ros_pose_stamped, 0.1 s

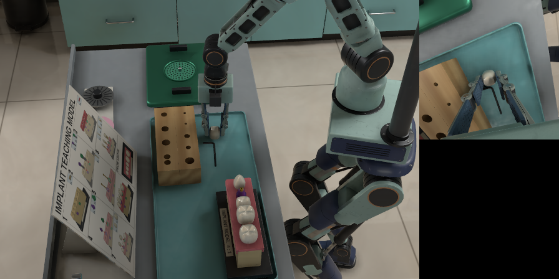R 423 134 37, 1 0 -100, -98 -20 -1, 31. Camera 155 1427 1318, 15 -69 -71, -98 -21 0
pose: {position: {x: 0.4226, y: 0.1336, z: 0.0369}, orientation: {x: -0.775, y: 0.632, z: -0.003, w: 0.003}}
gripper: {position: 0.0315}

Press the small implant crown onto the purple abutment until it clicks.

pose: {position: {x: 0.4227, y: 0.1335, z: 0.0489}, orientation: {x: -0.775, y: 0.632, z: -0.003, w: 0.004}}
gripper: {position: 0.0003}
